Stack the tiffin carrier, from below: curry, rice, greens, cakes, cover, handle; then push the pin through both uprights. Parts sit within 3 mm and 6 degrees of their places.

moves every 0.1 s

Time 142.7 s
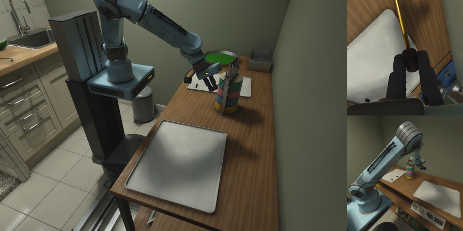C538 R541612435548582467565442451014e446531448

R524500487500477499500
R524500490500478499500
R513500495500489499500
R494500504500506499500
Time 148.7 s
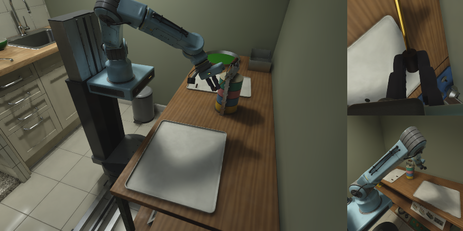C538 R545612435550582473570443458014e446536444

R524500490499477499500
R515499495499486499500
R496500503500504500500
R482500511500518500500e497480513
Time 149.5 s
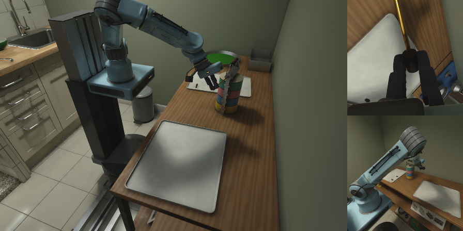C538 R543612437548582468566442452014e445535444

R523501487500476500500
R525499489499476499500
hold
R495500504500505499500e497498501
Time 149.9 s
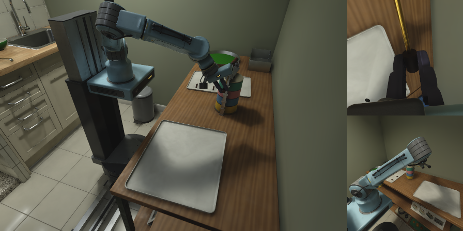C538 R551612432555582484577443473014e446544438

R480500512500519500500e495485509
R475500517500525501500e498478515
R480500516500521501500
R499500503500501500500
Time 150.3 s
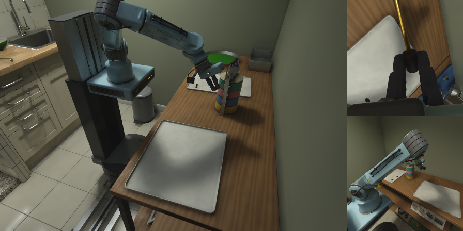C538 R543612437548582468565442451014e445536443

R516500491500482500500
R524501487500476500500
R524499490500477499500
R509499497500491499500e501512492
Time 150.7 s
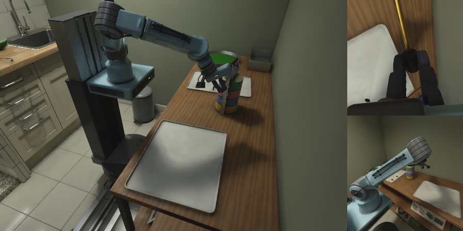C538 R551612433555582484577443472014e446545437

R490500506500510500500e496494502
R478499513499521500500e495484509
R476500517500525500500e499479515
R483500514500518501500e502483513
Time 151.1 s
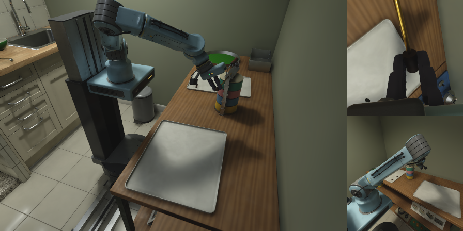C538 R546612436551581473570442457014e444540440

R503500500500497501500
R519500489500480500500
R525500487500475499500
R521499491499479499500
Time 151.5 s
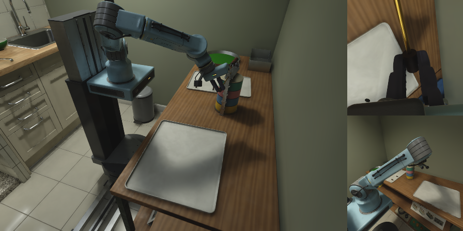C538 R549612434554582480575443468014e445545437

R503500500500497499500e498511493
R484500509500516500500e494494502
R475499515500525501500e497479512
R476500518500525501500e502475516
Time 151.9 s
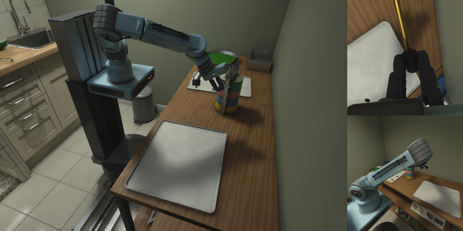C538 R546612436551582473570443458014e444544438

R492500508500509500500
R512500493500486500500
R523501487500475500500
R525500488500474499500
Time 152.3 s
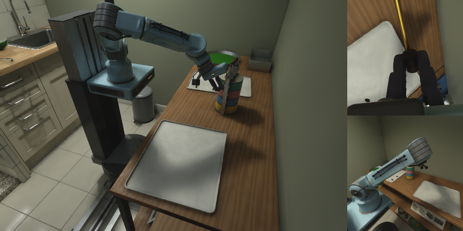C538 R548612434553582478574443464014e444545436

R511500496499489499500e500518490
R490500506499510499500e495501499
R477499514500523500500e496483509
R475499518500527501500e501475515
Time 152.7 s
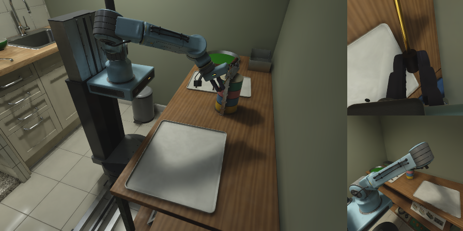C538 R547612436552581474571442460014e443547436

hold
R506500498500493500500
R520501488500477500500
R525500488500473499500
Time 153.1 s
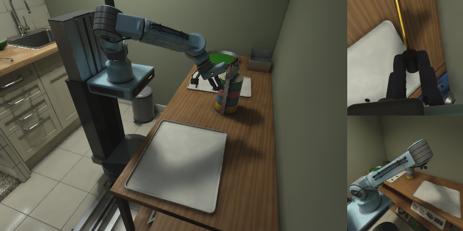C538 R548612435552582476573443462014e444547435

R516500494499484499500
R496500503499504500500e501489506
R481500511500520501500e499472516
R475500517500526501500e501469520
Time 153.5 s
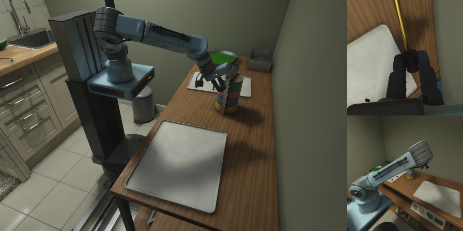C538 R548612435552582476572442462014e444545437

R481500514500520500500e503479515
R500500502500500500500e501499501
R517500490500481500500e499517489
R523500488500475500500e501521487
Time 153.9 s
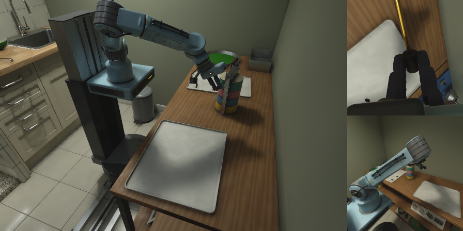C538 R547612436551582475571443459014e445544438

R521499491499478499500e504519489
R505499499499495499500e501505497
R486500508500514500500e497487507
R477500514500524501500e499474516
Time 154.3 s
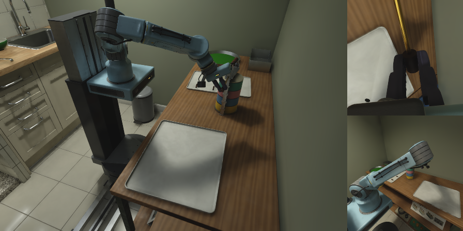C538 R549612435554582479574442465014e445546436

R476500517500526501500e503473519
R490500509500510500500
R510500495500488500500
R521501488500476500500
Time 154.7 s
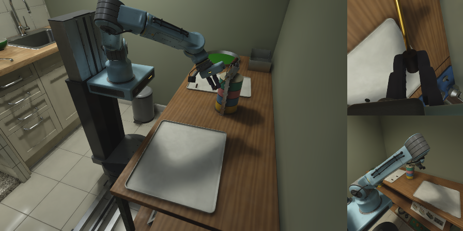C538 R546612437550582472569443456014e445541439

R523500489500475499500e503519489
R514499495499486499500e505506498
R496499504499505500500e502485510
R482500511500519500500e501473518
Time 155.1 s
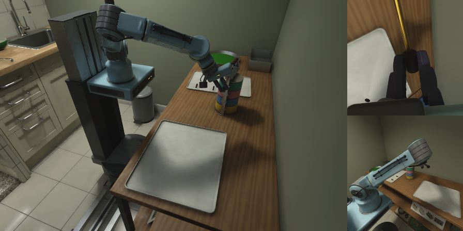C538 R551612435555582481576442469014e446544438

R477500515500525501500e503471521
R480500515500522501500
R498500503500502500500
R513500492500484500500
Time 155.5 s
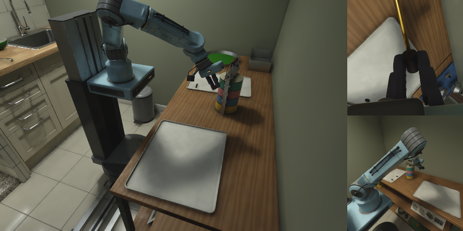C538 R544612439548582467565442450014e447536444

R512500492500486500500
hold
hold
hold
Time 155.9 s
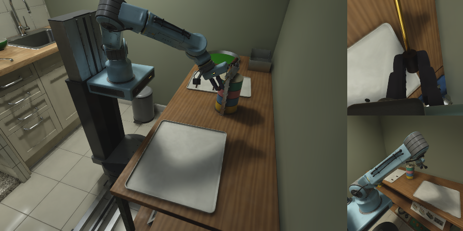C538 R548612436552582475572443461014e447539442

R510500497500490500500
R519500494500481499500
R510501498501490499500
R491500506500509500500e497496502
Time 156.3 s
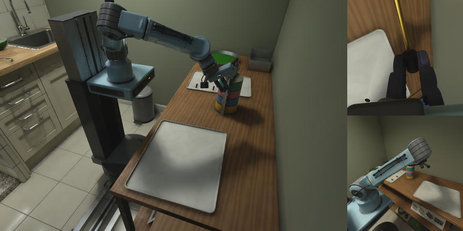C538 R552612434555582484577443472014e447544438

R480499513499521501500e497486509
R478500516500525501500e501481514
R485501513500518500500e504484513
R502500501500497500500e501501499
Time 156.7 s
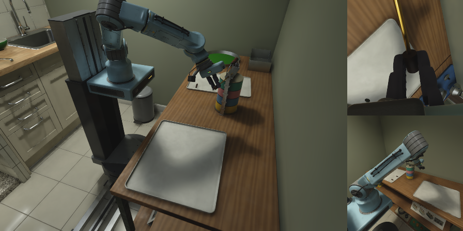C538 R544612439548581467565442450014e447537443

R517500491500480500500e498518487
R523500489500475499500e500525483
R520500493500479499500e502524485
R504500501500496500500e499511493
